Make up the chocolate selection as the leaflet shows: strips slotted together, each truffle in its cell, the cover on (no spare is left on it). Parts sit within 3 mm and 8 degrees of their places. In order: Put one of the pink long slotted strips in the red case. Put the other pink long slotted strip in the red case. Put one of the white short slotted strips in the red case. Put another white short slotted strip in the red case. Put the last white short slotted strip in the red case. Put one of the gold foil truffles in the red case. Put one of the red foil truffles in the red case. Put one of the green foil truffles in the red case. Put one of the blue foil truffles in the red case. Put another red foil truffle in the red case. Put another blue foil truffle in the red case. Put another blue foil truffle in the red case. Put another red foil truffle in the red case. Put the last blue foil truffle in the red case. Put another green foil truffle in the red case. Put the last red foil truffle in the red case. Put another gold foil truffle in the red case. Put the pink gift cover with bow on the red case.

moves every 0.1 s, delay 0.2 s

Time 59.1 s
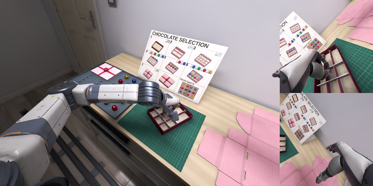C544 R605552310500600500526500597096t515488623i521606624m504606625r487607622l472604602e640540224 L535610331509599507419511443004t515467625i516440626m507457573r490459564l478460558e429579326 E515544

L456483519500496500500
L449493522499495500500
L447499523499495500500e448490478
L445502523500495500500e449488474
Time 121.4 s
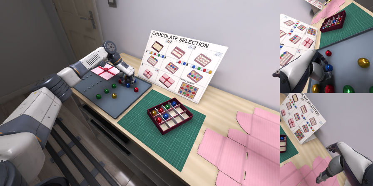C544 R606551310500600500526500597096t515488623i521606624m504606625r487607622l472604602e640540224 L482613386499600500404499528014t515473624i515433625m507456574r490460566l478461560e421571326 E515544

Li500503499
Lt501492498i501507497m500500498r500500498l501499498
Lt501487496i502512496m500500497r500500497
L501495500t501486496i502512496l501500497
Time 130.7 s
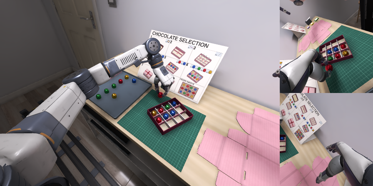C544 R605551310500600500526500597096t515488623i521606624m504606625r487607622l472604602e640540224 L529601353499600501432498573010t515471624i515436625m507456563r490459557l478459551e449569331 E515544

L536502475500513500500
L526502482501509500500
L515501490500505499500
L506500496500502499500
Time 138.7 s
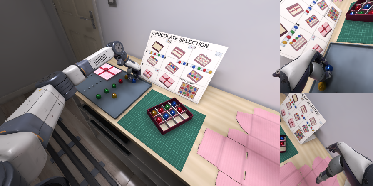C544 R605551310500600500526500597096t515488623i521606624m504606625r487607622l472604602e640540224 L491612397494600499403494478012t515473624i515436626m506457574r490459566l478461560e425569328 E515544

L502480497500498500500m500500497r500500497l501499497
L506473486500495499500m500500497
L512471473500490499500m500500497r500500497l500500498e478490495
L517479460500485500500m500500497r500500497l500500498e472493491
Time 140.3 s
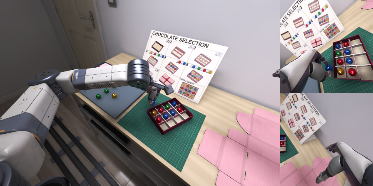C544 R606551310500600500526500597096t515488623i521606624m504606625r487607622l472604602e640540224 L517601339497600496445495417010t515471624i515437625m506455563r490458556l478459551e421567327 E515544

L521501455499483500500e550490509
L516501465499487501500e541480507
L511500477500491501500e531477504
L505501488e515486502
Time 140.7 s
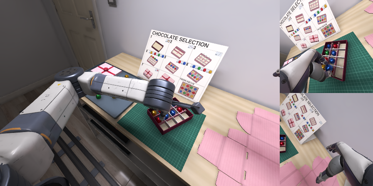C544 R605551310500600500526500597096t515488623i521606624m504606625r487607622l472604602e640540224 L526602319499600495466495406010t515471624i515437625m506455563r490458556l478459551e440567331 E515544

L501501496499498500500
L500500500
hold
hold
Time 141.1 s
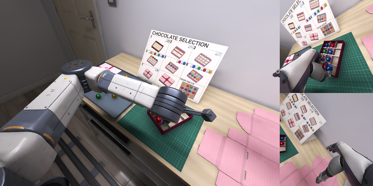C544 R606551310500600500526500597096t515488623i521606624m504606625r487607622l472604602e640540224 L528602315498600494472494404010t515471624i515437625m506455563r490458556l478459551e448560333 E515544

hold
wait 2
L499507500t501490497i501509498r500499499e499495500
L499513500500501500500t501492498i501506499e498492500
L499515500t501494498i501505499e498494500
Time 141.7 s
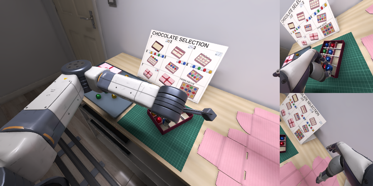C544 R605551310500600500526500597096t515488623i521606624m504606625r487607622l472604602e640540224 L528602315498600494472494404010t515471624i515437625m506455563r490458556l478459551e448560333 E515544

L499513500t501496499i501505499m500500501r500500501
L499511500t501497499m500500502r500500502l500500501
L500510500i500504499m500501503r500501503l501501502
Lt500497499i500503499m500501503l501501503
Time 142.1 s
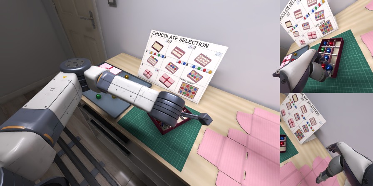C544 R606551310500600500526500597096t515488623i521606624m504606625r487607622l472604602e640540224 L528607315498600494471494404011t515471624i515435626m506455563r490457556l478459551e447559333 E515544

Lt500498500m500500502l500500501
L500500500t500499500i500501500m500499499r500500499l500499499
Lt500501500i500499500l500500498
Lt500502500i500498500l500500499
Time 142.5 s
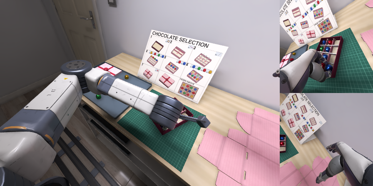C544 R606551310500600500526500597096t515488623i521606624m504606625r487607622l472604602e640540224 L528610315498600494471494404011t516472624i515435625m506456566r490458559l479460554e447560333 E515544

Lr500499499
hold
L500498500
L498489501500501500500t500502500
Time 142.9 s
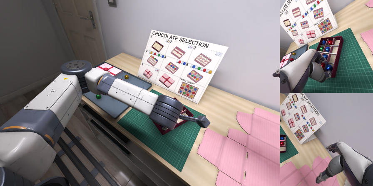C544 R606551310500600500526500597096t515488623i521606624m504606625r487607622l472604602e640540224 L528610315498600494471494404013t515473624i515434625m506455564r490458558l478459552e447560333 E515544

L493479504500503500500t500504500i500497500
L480476511501509500500t500502500i500497500m500500502r500501502l500500502
L466479518501515499500r500502504l501501504
L457488523500519499500m500501507r500501504l500501503
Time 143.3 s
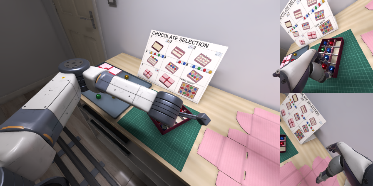C544 R605551310500600500526500597096t515488623i521606624m504606625r487607622l472604602e640540224 L526606316498600494470494405016t515475624i515432625m506455564r490457557l478459552e445558333 E515544

L454495525500520499500m500501507r500500504e419495478
L454501525500520499500t500501500m500502505r500499503l500500502
L455502525501520499500m500500503r500500502
L455503525501521499500m500500502r500500502
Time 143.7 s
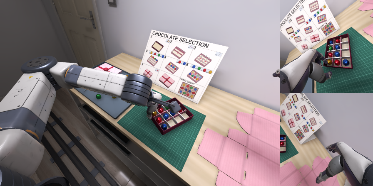C544 R606551310500600500526500597096t515488623i521606624m504606625r487607622l472604602e641540224 L511600324498600495448495415018t515476624i515430625m507456570r490459562l478460555e419555328 E515544

L455502525501521499500l500500502
L454503525500521499500
L454503525500521499500r500501501e461495462
L455503525501521499500l501500501e470495467
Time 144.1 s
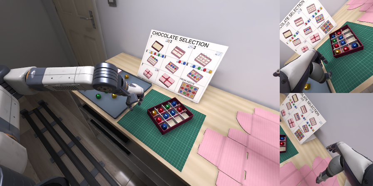C544 R606551310500600500526500597096t515488623i521606624m504606625r487607622l472604602e640540224 L493601334498600497426497433018t515477624i515430625m507457574r490459564l478460557e393555313 E515544

L455502525501521500500r500501501
L455503525501521500500l501501501
L454503526501521500500
L454503525501521500500
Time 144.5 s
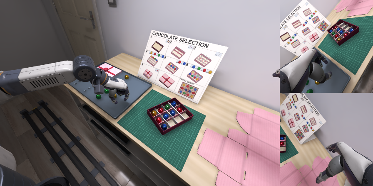C544 R606551310500600500526500597096t515488623i521606624m504606625r487607622l472604602e640540224 L475602344499600498410498456018t515477624i515430625m507457574r490459565l479460559e380554299 E515544

L455502524501521500500
L457502524501520500500
L460503522500519500500
L469502517500515500500
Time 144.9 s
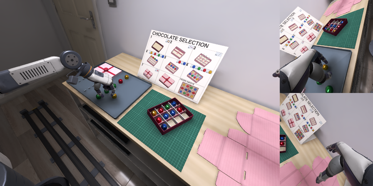C544 R606551310500600500526500597096t515488623i521606624m504606625r487607622l472604602e640540224 L456603354499600499401499483018t515477624i515430625m507457574r490460566l479461560e377555295 E515544

L479502512500510500500
L490500506501505501500
hold
hold
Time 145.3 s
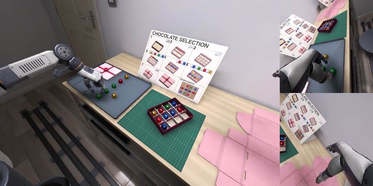C544 R606551310500600500526500597096t515488623i521606624m504606625r487607622l472604602e640540224 L444604361500600500400500504018t515477624i515430625m507457574r490460566l479461560e378556296 E515544

L500500500500500500500
hold
hold
hold
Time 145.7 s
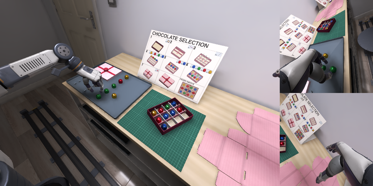C544 R605551310500600500526500597096t515488623i521606624m504606625r487607622l472604602e640540224 L443604362499600500400499506018t515477624i515430625m507457574r490460566l479461560e378556297 E515544

L500507500
L500513500
L500517499
L500515499
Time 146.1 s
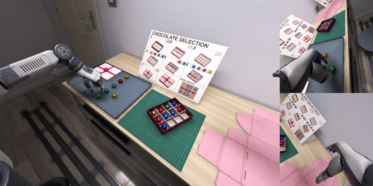C544 R605551310500600500526500597096t515488623i521606624m504606625r487607622l472604602e640540224 L442606362499600500400499506018t515477624i515430625m507457574r490460566l479461560e378557297 E515544

L500513499
L500511500
L500506500
hold
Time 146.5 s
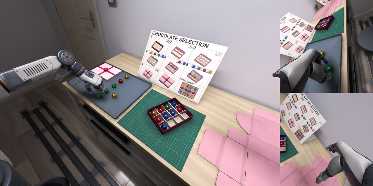C544 R605551310500600500526500597096t515488623i521606624m504606625r487607622l472604602e640540224 L442611361499600500400499506018t515477624i515430625m507457574r490460566l479461560e378558297 E515544

L500500500
Lt500497501i500505500
hold
Lt500496500i500505500
Lt500495500i500505500
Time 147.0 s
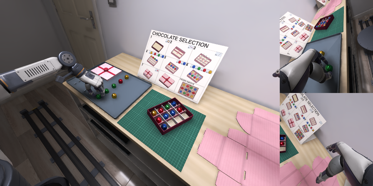C544 R605551310500600500526500597096t515488623i521606624m504606625r487607622l472604602e640540224 L442612362499600500400499506016t515476624i515432625m507457574r490460566l479461560e378558297 E515544

Lt500494500i500505500
Lt500496499i500504499
Lt500491497i501509497m500500498r500500498l500500498
Lt501486495i502514495m500500497r500500497
L500495500l501500497
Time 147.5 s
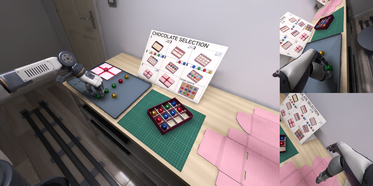C544 R605551310500600500526500597096t515488623i521606624m504606625r487607622l472604602e640540224 L442612362499600500400499506012t515473625i515435626m507457574r490460566l479461560e378558297 E515544

L501485499t501485496i502514496m500500497r500500497e500494501
L509475496500499500500m500500497r500500497l501499497e499489500
L522470490500496500500m500500497e501491502
L535474484500494500500m500500497r500500497l500500498e501494502
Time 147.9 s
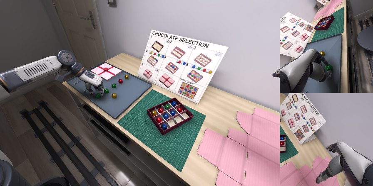C544 R606551310500600500526500597096t515488623i521606624m504606625r487607622l472604602e640540224 L443610361499600500400499506010t515472624i515437625m507457571r490460563l479461557e378558297 E515544

L545484480500492500500m500500497l500500498
L550494478500492500500m500500497r499500497l500500498
L552500477500491500500
L553501476500491500500m500499497r500499498l500499498
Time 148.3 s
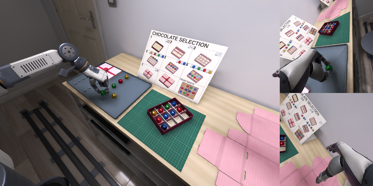C544 R606551310500600500526500597096t515488623i521606624m504606625r487607622l472604602e640540224 L455600356499600500400499498010t515471624i515436625m507457567r491460559l479460554e379555297 E515544

L553501476500491499500
L553501476500491499500e518497521
L553502476500491499500m500499499r499499499l500499499
L553502476500491500500
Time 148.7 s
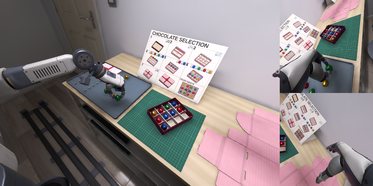C544 R605551310500600500526500597096t515488623i521606624m504606625r487607622l472604602e640540224 L476601347498600500401498486010t515471624i515436625m507456564r490459557l479459552e383555303 E515544

L553502476500491500500
L553502477500491500500r500498499
L552502477500491499500e543499529
L552502476500491499500e548498528
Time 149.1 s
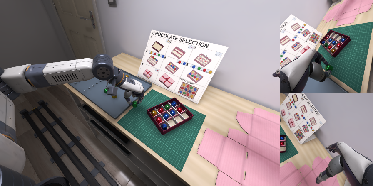C544 R606551310500600500526500597096t515488623i521606624m504606625r487607622l472604602e640540224 L497601337498600500403498474011t515471624i515436625m507455563r490459556l478459551e394554314 E515544

L553501476500491499500e553498527
Re500501500 L552501477500491500500e557501524
L549502478500491500500e558503519
L541500481500492499500e550501513
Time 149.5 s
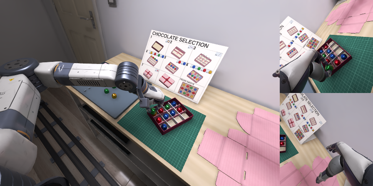C544 R606551310500600500526500597096t515488623i521606624m504606625r487607622l472604602e640540224 L518602328499600500407499463011t515471624i515436625m507455563r490457555l478458551e413554326 E515544

L530502485500495499500
L518501493500497500500
hold
L501500499
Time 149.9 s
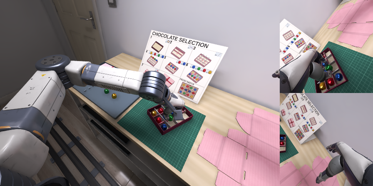C544 R605552310500600500526500597096t515488623i521606624m504606625r487607622l472604602e640540224 L535603320499600500412499453011t515471624i515436625m507455563r490457555l478458551e433555332 E515544

hold
hold
hold
hold
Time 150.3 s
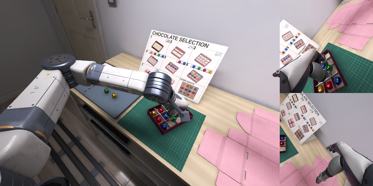C544 R605551310500600500526500597096t515488623i521606624m504606625r487607622l472604602e640540224 L537603319499600499412499452011t515471624i515436625m507455563r490457555l478458551e436555332 E515544

hold
L500505501t502488497i502512496
L500511501t501491498i501510497
L500514501t501493499i501508498
L500512501t501494499i501506498m500500501r500500501l500500501
L500511500t501495499i501505499m500501502r500501502
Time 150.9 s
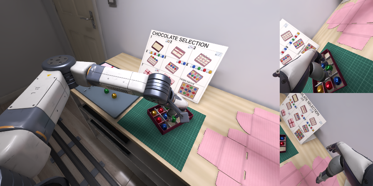C544 R605551310500600500526500597096t515488623i521606624m504606625r487607622l472604602e640540224 L537605320499600500412499453011t515472624i515437625m507455563r490457555l478458551e436556332 E515544

L499509500i501504499m500501503r500501503l501501502
L500505500t500496499m499501503l501501502
L500502500t500497499i500503499m500500502
Lt500499500i500501500m500500499r500500499l500499500
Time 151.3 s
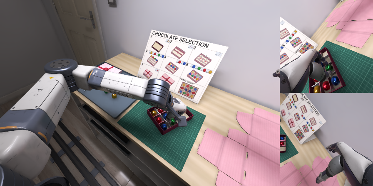C544 R606551310500600500526500597096t515488623i521606624m504606625r487607622l472604602e640540224 L537609320499600499412499453012t516472624i515436625m507456564r490458557l478459552e435559332 E515544

Lt500501500i500499500l500500499
Lt500503500i500497500l500500499
Ll500500499
hold
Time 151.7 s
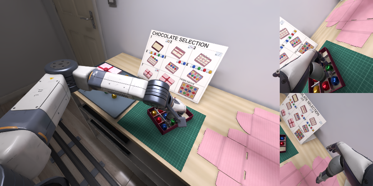C544 R606551310500600500526500597096t515488623i521606624m504606625r487607622l472604602e640540224 L537609320499600500412499453013t515474625i515435625m507456565r490458558l478459553e435559332 E515544

L500499501i500498500
L498489503
L494479508t500502500i500497500m500500501r500500501l500500501
L482476520t500501500m500500505r500501504l500500503
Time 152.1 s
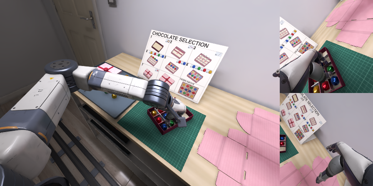C544 R606551310500600500526500597096t515488623i521606624m504606625r487607622l472604602e640540224 L537609320499600499412499453016t515476624i515433625m507456564r490458557l478459552e435559332 E515544

L470480533m500500506l500501503e463485493
L462489542m499500506e456490489
L460496545m499500505r500500502l501502504
L460501546m500500502r500500502
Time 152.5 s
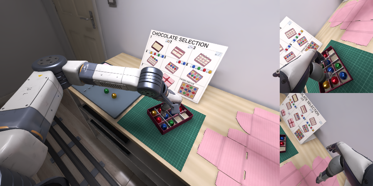C544 R605551310500600500526500597096t515488623i521606624m504606625r487607622l472604602e640540224 L530601327499600500412499453019t515477624i515430625m507456568r490459560l478459554e427554331 E515544

L460503546m500500502
L460503546m500500502r500500502l500500502
L460503546r500500502e473500486
L460503546
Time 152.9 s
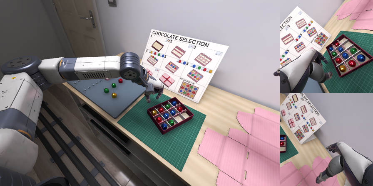C544 R606550310500600500526500597096t515488623i521606624m504606625r487607622l472604602e640540224 L514600345499600499412499453019t515477624i515430625m506456572r490459563l479461558e411553325 E515544

L459503546r500500502
L459504545
L460503545r500501501
L460504546
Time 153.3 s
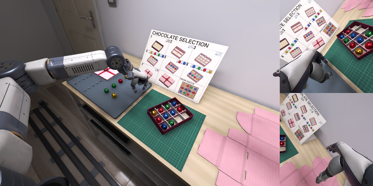C544 R606551310500600500526500597096t515488623i521606624m504606625r487607622l472604602e640540224 L496602366499600499412499453019t515477624i515430625m506456574r490459565l478461559e401555319 E515544

L461503545e499502499
L461503544e502501501
L463502541e504501502
L472503532
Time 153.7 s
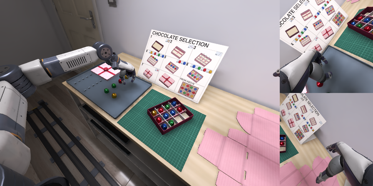C544 R605551310500600500526500597096t515488623i521606624m504606625r487607622l472604602e640540224 L482603382499600499412499453019t515477624i515430625m506456574r490460566l478461559e400557318 E515544

L481502522
L491500511
hold
hold
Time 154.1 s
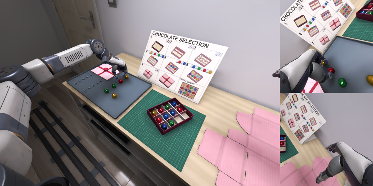C544 R606551310500600500526500597096t515488623i521606624m504606625r487607622l472604602e640540224 L470605395499600499412499453019t515477624i515430625m506456574r490460566l478461559e402558319 E515544

hold
hold
L500507500
L500513499
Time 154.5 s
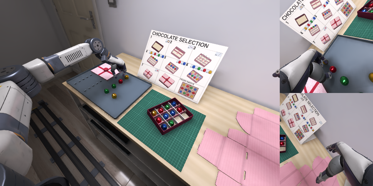C544 R605551310500600500526500597096t515488623i521606624m504606625r487607622l472604602e640540224 L469604396499600499412499453019t515477624i515430625m506456574r490460566l478461559e402558320 E515544

L500516499
L501515500
L501513500
L500511500
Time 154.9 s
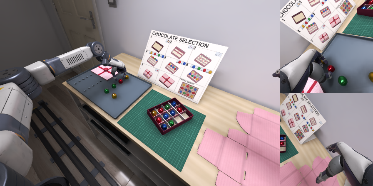C544 R605551310500600500526500597096t515488623i521606624m504606625r487607622l472604602e640540224 L469609396499600499412499453019t515477624i515430625m506456574r490460566l478461559e402560319 E515544

L500506500
hold
hold
Lt500495500i500504500
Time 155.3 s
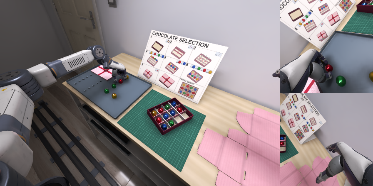C544 R606551310500600500526500597096t515488623i521606624m504606625r487607622l472604602e640540224 L469613396499600500412499453019t515477624i515430625m506456574r490460566l478461559e402561319 E515544

hold
Lt500495500i500504500
Lt500496500i500504500
Lt500498500i500505500
Lt500497499i500503499
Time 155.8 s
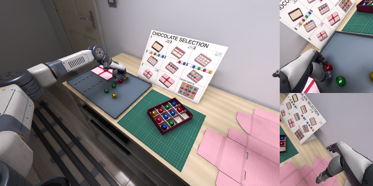C544 R605551310500600500526500597096t515488623i521606624m504606625r487607622l472604602e640540224 L469613396499600500412499453012t515472625i515433626m506456574r490460566l478461559e402562319 E515544

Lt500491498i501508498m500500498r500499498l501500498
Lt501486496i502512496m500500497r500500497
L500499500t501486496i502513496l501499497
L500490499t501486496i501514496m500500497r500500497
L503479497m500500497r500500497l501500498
